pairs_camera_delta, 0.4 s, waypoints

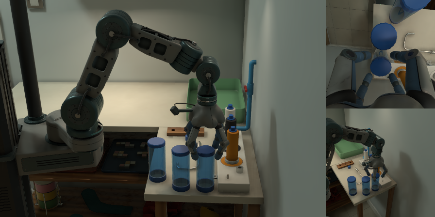R 133 128 1378, 2 92 40, 71 -29 64, 76, tips 0 -47 158, 47 0 157, 0 47 157, -47 0 157. Base. Camera 812, -3 -92 -40

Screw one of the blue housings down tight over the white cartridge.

position x=+0 y=+6 z=+2 rotation rx=+0.0 ry=+0.2 rz=-0.2 grip=+1 thumb thumb_x=+0 thumb_y=+0 thumb_z=+0 index index_x=+0 index_y=+0 index_z=+0 middle middle_x=+0 middle_y=+1 middle_z=+0 ring ring_x=+0 ring_y=+0 ring_z=+0 | base forward=+0 left=+0 turn_left=+0.0
